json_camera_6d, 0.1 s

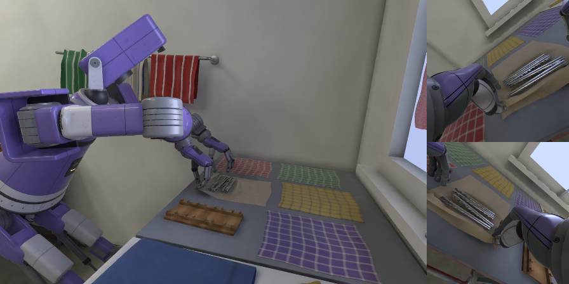R -44 143 950, -6 98 21, 96 11 -26, 0, tips 15 42 124, 22 53 126, 2 47 125, -12 47 121. L 32 110 1127, 12 98 16, -95 7 29, 39, tips 15 -20 125, 21 -74 126, 4 -74 125, -12 -75 122. Base. Camera 1157, 6 -98 -21
{"right": {"position": [-0.044, 0.143, 0.950], "rotation": [0.272, -0.186, 0.944, 0.961, 0.110, -0.255], "gripper": 0.000, "thumb": [0.015, 0.042, 0.124], "index": [0.022, 0.053, 0.126], "middle": [0.002, 0.047, 0.125], "ring": [-0.012, 0.047, 0.121]}, "left": {"position": [0.032, 0.110, 1.127], "rotation": [-0.274, 0.186, -0.944, -0.955, 0.065, 0.290], "gripper": 0.039, "thumb": [0.015, -0.020, 0.125], "index": [0.021, -0.074, 0.126], "middle": [0.004, -0.074, 0.125], "ring": [-0.012, -0.075, 0.122]}, "base": [0.000, 0.000, 0.000]}

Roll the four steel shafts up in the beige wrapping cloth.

{"right": {"position": [-0.044, 0.143, 0.950], "rotation": [0.272, -0.186, 0.944, 0.961, 0.110, -0.255], "gripper": 0.000, "thumb": [0.018, 0.071, 0.111], "index": [0.020, 0.034, 0.118], "middle": [0.005, 0.038, 0.121], "ring": [-0.012, 0.047, 0.122]}, "left": {"position": [0.033, 0.118, 1.128], "rotation": [-0.273, 0.188, -0.943, -0.952, 0.087, 0.293], "gripper": 0.040, "thumb": [0.015, -0.020, 0.125], "index": [0.021, -0.075, 0.126], "middle": [0.004, -0.075, 0.125], "ring": [-0.012, -0.075, 0.121]}, "base": [0.000, 0.000, 0.000]}
